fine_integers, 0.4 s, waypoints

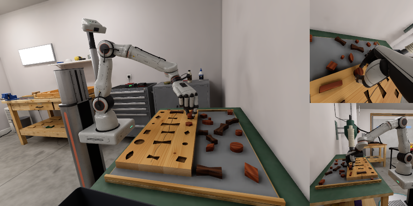R 643 -12 73, 5 -4 -100, 64 -76 6, 16, tips 21 40 176, 22 92 178, 9 64 89, -15 61 79, -31 59 72. Base. Camera 727 -876 369, -31 92 -25, 95 29 -10
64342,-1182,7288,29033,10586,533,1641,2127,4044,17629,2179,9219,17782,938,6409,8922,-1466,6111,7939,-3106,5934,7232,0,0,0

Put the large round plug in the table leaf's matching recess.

64306,-1194,7012,29117,10616,348,119,2230,5248,17339,2282,8003,17497,932,6359,8951,-1459,6093,7914,-2991,5843,7282,0,-2,2
